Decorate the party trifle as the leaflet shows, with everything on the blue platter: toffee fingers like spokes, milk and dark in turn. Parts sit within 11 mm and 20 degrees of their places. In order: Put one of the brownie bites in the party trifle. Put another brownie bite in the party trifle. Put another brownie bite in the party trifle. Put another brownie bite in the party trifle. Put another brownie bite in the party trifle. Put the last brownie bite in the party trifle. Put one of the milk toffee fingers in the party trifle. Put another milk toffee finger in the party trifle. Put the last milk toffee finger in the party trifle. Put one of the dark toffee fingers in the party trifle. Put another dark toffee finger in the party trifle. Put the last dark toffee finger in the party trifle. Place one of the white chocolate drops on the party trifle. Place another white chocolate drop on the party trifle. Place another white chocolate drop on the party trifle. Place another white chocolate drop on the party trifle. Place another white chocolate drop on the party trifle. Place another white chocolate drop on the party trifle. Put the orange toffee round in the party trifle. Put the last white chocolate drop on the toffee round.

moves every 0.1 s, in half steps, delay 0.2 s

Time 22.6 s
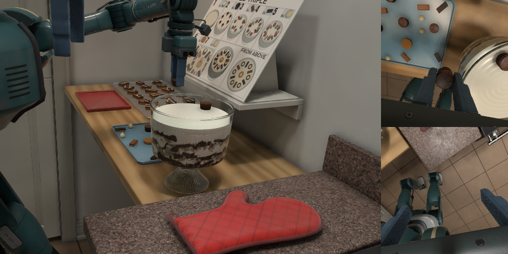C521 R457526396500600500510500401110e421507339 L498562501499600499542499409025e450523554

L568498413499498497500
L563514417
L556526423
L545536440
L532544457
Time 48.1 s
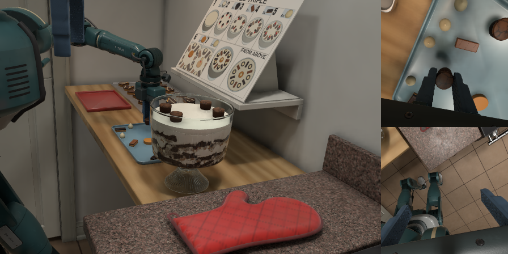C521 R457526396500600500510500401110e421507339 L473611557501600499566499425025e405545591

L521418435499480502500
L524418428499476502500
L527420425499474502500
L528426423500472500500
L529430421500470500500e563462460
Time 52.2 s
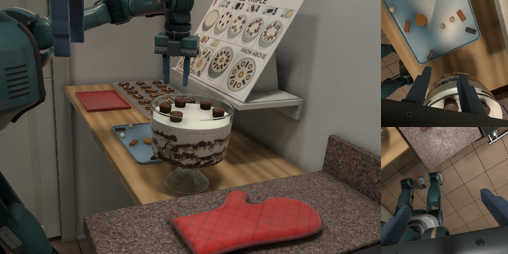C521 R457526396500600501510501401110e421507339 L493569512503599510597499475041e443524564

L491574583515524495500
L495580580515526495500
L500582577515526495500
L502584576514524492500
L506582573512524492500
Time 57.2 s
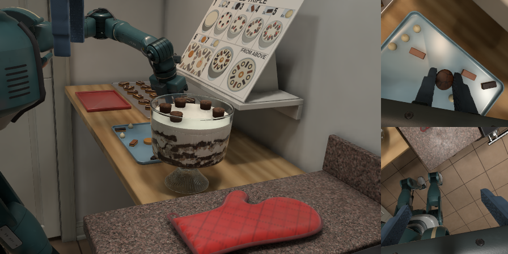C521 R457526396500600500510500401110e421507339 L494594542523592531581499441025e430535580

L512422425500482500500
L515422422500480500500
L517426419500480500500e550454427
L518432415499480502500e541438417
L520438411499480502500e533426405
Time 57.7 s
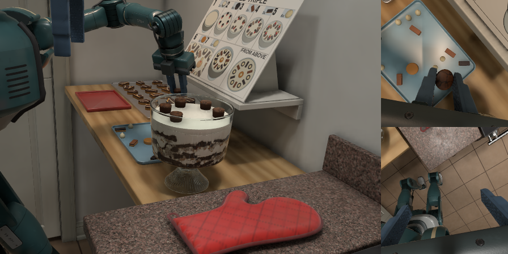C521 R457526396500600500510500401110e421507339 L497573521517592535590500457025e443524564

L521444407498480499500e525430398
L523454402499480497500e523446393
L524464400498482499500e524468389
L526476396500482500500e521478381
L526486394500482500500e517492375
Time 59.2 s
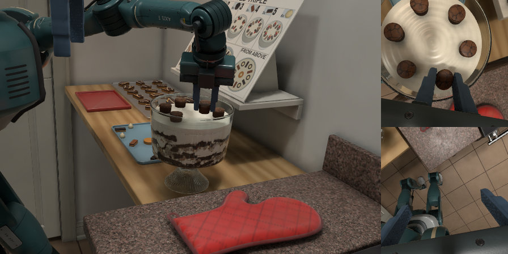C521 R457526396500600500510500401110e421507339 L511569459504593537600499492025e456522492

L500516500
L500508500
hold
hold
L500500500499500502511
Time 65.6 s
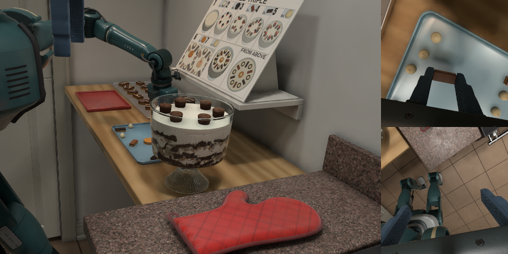C521 R457526396500600500510500401110e421507339 L485611561511599509564499423034e414537588

L511430451500496500500e526462482
L514428441500496500500e535462477
L517426434499494502500
L522424427499492502500
L524426423500492500500
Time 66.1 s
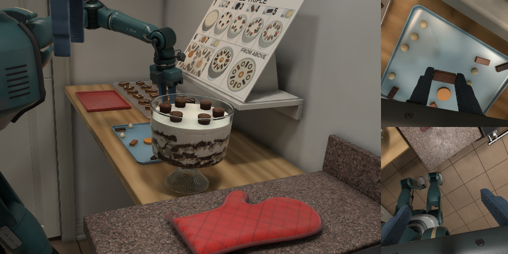C521 R457526396500600500510500401110e421507339 L489592547511599509567499426034e420529584

L525430420500492500500
L527432416500492500500
L528438412500492500500e553456437
L531442409500492500500e551458430
L532448407500492500500e551464425
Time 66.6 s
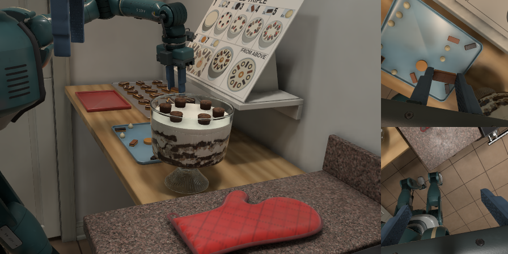C521 R457526396500600500510500401110e421507339 L496573525510599510573500431034e434518570

L533454405498492499500e548472422
L534460402498492499500e547476413
L535470400500492500500e545482408
L536478398500492500500
L536486398500492500500
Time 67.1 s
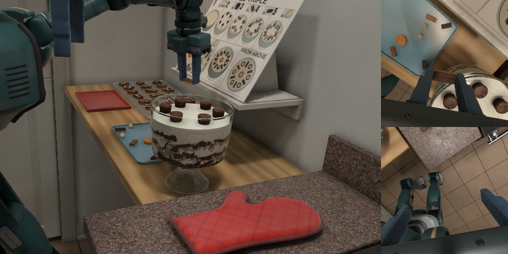C521 R457526396500600500510500401110e421507339 L505561499508599511578500437034e448510548

L536496402501492498500
L535502406499494497500
L531510415498496499500
L528520427500496500500
L523528447501496498500
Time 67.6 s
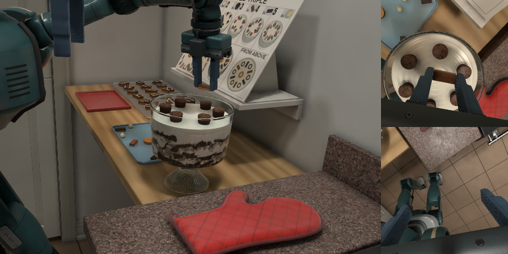C521 R457526396500600500510500401110e421507339 L514560473507599511582500442034e456513521

L516536463
L508544480
L502546494
L500540500
L502526501
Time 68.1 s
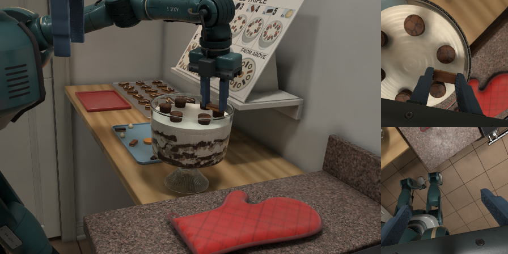C521 R457526396500600500510500401110e421507339 L517570464508599511583500444034e459519511

L500516500
L500508500
hold
hold
L500502500500500500507
hold
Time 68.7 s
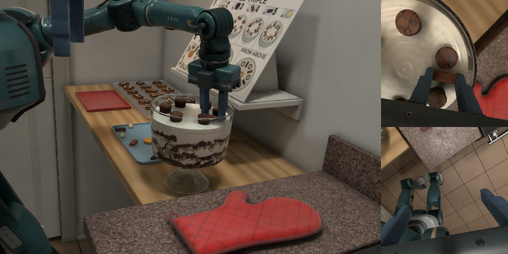C521 R457526396500600500510500401110e421507339 L517574464508599511583500444034e460521512

hold
hold
L500494500
L499486502
L499474502
L500462500
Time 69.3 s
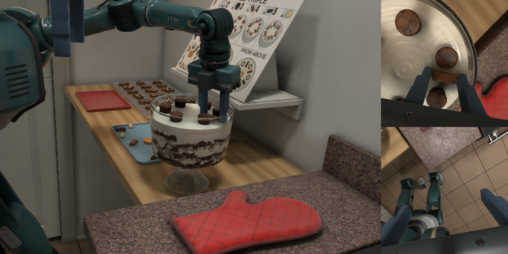C521 R457526396500600500510500401110e421507339 L517574465508599511583500444041e460520512

L493454508500502500500
L479456522500508500500
L465462540500514500500e481460564
L454468553500520500500
L443476564500524500500
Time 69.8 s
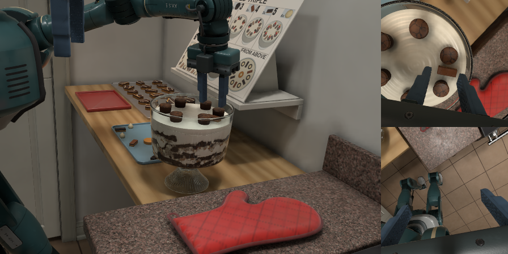C521 R457526396500600501510501401110e421507339 L514564468509599511580499441041e457513518

L435486573499528502500
L431496578499532502500
L430504580502534501500
L427514583502536501500
L430526580499538502500
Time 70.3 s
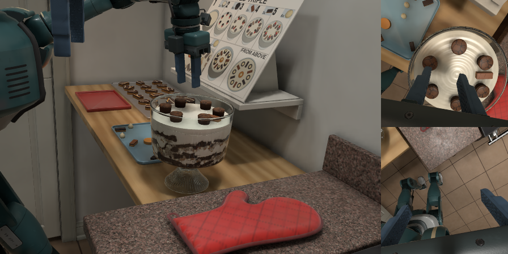C521 R457526396500600501510501401110e421507339 L498560486512599508563499422041e447509547

L433540579499538502500e445528597
L436554576501538503500e442534587
L441566567501538503500e446544578
L448576561501540503500e448554572
L455582555500538500500e448554561
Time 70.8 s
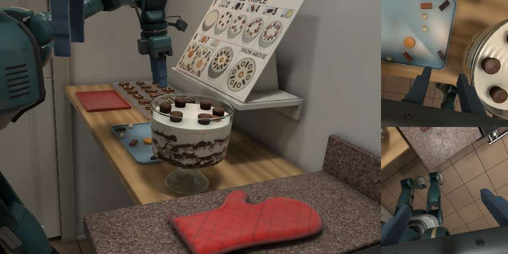C521 R457526396500600501510501401110e421507339 L480569507514599504533499406041e432517572

L459588549500536500500
L464588544502536501500
L468588539502534501500
L474586533500530500500
L478582528500528500500
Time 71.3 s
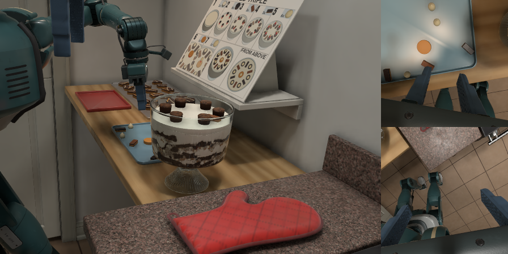C521 R457526396500600501510501401110e421507339 L469592520514599499498500400041e419532585

L482570523500524500500e475526514
L488558519500520500500
L493540512500512500500
L496520505
L500504500500502500500
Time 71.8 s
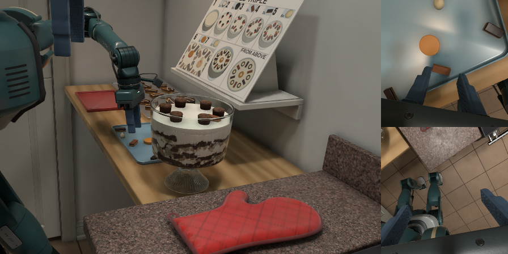C521 R457526396500600501510500401110e421507339 L464611527514599496476499403041e413539589

hold
hold
L502518501
L502536501
L503538499
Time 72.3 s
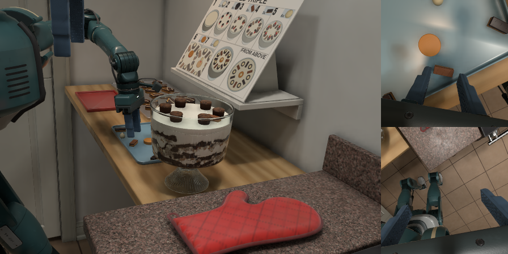C521 R457526396500600500510500401110e421507339 L464612527514599495474499403041e414540589

L503526499
L500516500
L500508500
hold
hold
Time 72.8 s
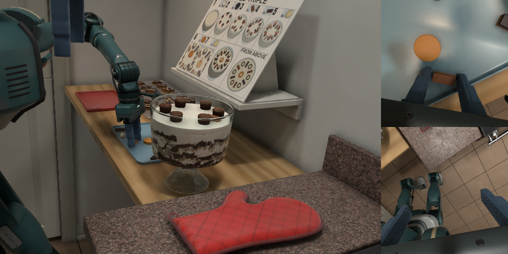C521 R457526396500600500510500401110e421507339 L464620527513599495474499403041e415542588

L500500500500500500491
hold
hold
hold
hold
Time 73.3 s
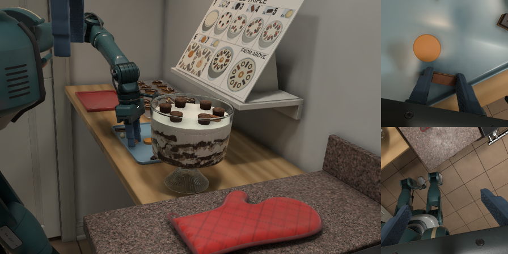C521 R457526396500600500510500401110e421507339 L464620527513599495474499403034e416542588

hold
L499492502
L497482501
L497468501
L498454499
L508436490500498500500
L520420482e518464488
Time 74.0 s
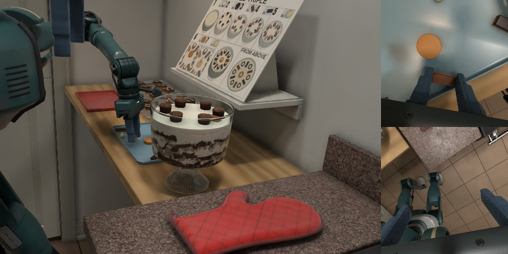C521 R457526396500600500510500401110e421507339 L464613527514599495475499403034e413540589

L532406474502496501500e531452482
L538402470502494501500
L544404464500492500500
L548406461500492500500
L549412457500492500500
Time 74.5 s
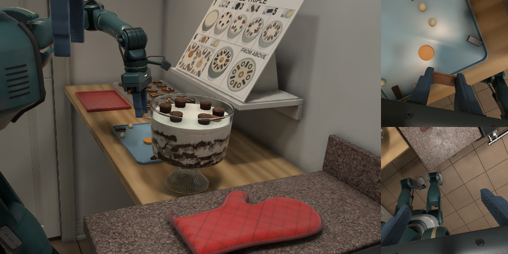C521 R457526396500600500510500401110e421507339 L472589520514599497479500402034e421529584

L553414452500492500500e550448449
L559422448500492500500e550450442
L563430443500492500500e552454434
L567446438500492500500
L571460433500492500500
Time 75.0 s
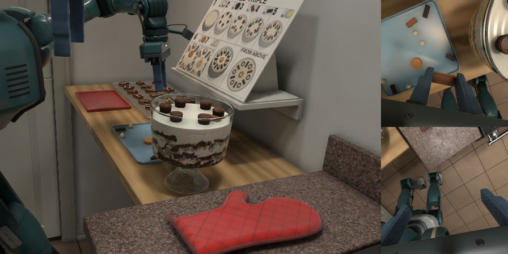C521 R457526396500600500510500401110e421507339 L487567507513599498487500401034e435517569

L569482433498494499500
L566500436498494499500
L553518448501496498500
L539532461501498498500
L521542480
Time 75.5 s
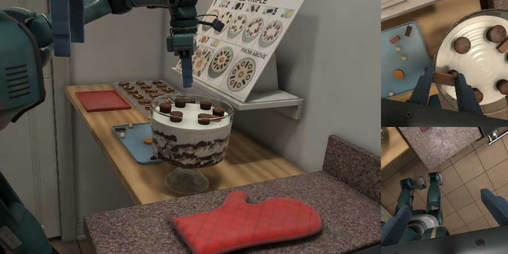C521 R457526396500600500510500401110e421507339 L504563490513599499492500400034e449514549

L509548495
L501540503
L499528502
L500516500
L500508500
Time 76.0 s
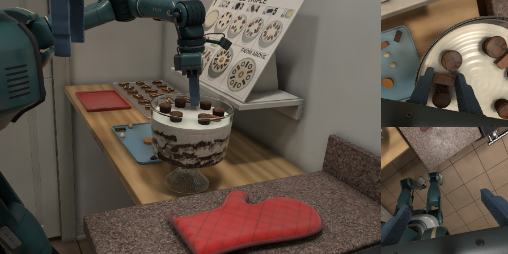C521 R457526396500600500510500401110e421507339 L507574487514599499493500400034e452519547

hold
hold
hold
L500502500500498500506
hold
L500500500500500500500
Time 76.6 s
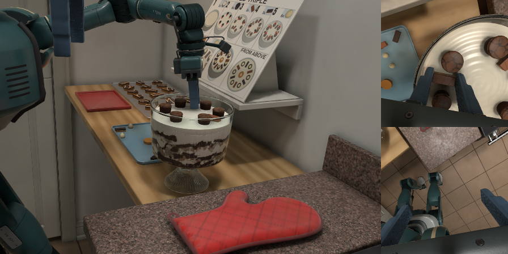C521 R457526396500600500510500401110e421507339 L507575487514599499493499400039e452519547

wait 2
L500492500
L500482500
L500466500
L499456502e491476494
L498454516501496498500
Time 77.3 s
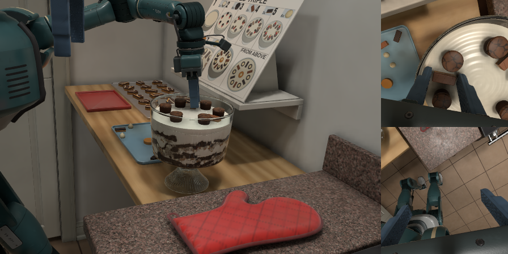C521 R457526396500600500510500401110e421507339 L507572487514599499493499400040e452518547

L494460532501492498507
L492468548500486496500
L489480560500482494500
L490494569501478492500
L489510571501476492500
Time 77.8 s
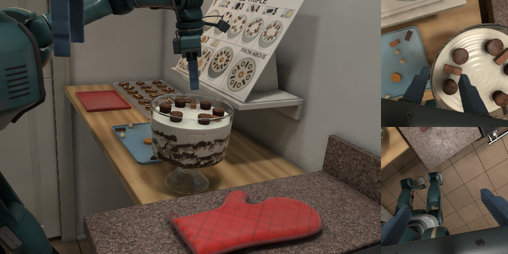C521 R457526396500600501510500401110e421507339 L506562495517599500501500400047e446513554

L490528569501474492500
L490546569501472492500e468514550
L490566563501472492500e472520543
L492580559504472491500e478528539
L495594556504470491500e486534531
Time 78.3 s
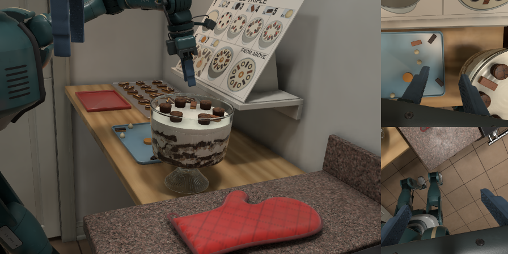C521 R457526396500600501510501401110e421507339 L503568514524597505524499403047e437517567

L499598551504470491500
L501600546503472493500
L505596541505474493500
L510592540505476493500
L516582536504480495500
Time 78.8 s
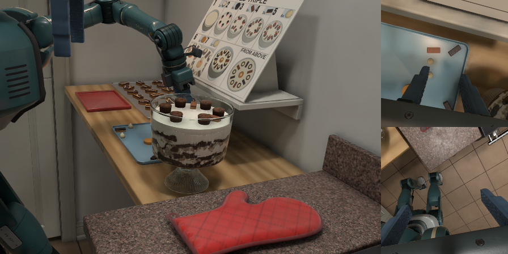C521 R457526396500600501510500401110e421507339 L502594527528595515549499413047e436527573

L520564531501482496500
L523548528501486496500
L516526519503492497500
hold
L501500498500500500500
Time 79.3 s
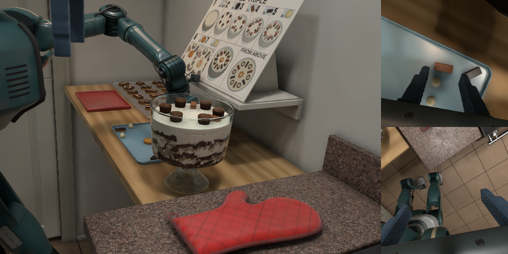C521 R457526396500600500510500401110e421507339 L507612536529593523563500422047e439534572

hold
L500502500
L503518503
L505534504e509510493
L505536504
